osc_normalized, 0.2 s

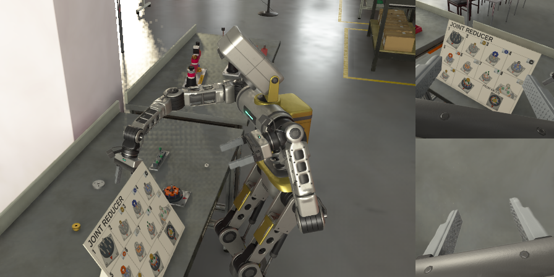R 612 -45 887, 27 17 -95, 53 -85 0, 66. L 341 358 1211, 95 -11 -29, -14 -98 -10, 110. Base. Camera 791 1441 1951, -29 -82 -50, -95 32 2

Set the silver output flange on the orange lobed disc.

[0.200, -0.225, 0.000, 0.063, -0.115, -0.170, -0.20, 0.000, 0.000, 0.000, 0.000, 0.000, 0.000, -1.00, 0.000, 0.000, 0.000]
